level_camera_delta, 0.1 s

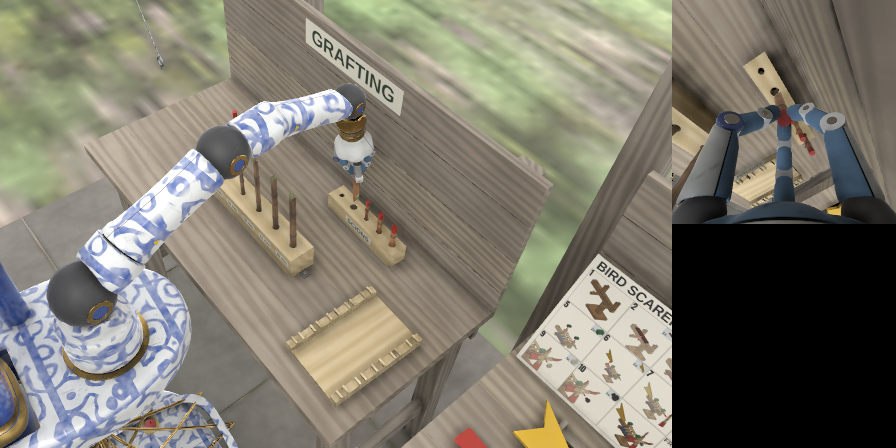R 100 1125 1070, 14 98 14, 92 -8 -38, 10, tips 0 -13 146, 11 6 146, -11 7 146. Base. Camera 2067, 3 78 63, 100 -4 0

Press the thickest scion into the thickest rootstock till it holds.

R498486498500500500490t500517490i477488484m522487484 B500500500
